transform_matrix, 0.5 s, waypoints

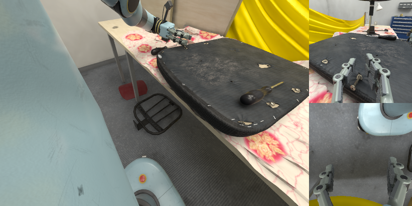R 217 -241 683, 0 0 -100, 0 100 0, 104. L 546 423 853, 31 -95 -10, -95 -31 -1, 22. Camera 118 63 1042, 34 52 -78, 83 -55 0
right matrix: -1.000 0.000 0.003 0.217 0.000 1.000 0.000 -0.241 -0.003 0.000 -1.000 0.683; gripper: 0.104
left matrix: 0.021 -0.951 0.310 0.546 -0.094 -0.310 -0.946 0.423 0.995 -0.010 -0.095 0.853; gripper: 0.022

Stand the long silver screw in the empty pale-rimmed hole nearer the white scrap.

left matrix: 0.030 -0.944 0.329 0.546 -0.157 -0.330 -0.931 0.425 0.987 -0.023 -0.158 0.861
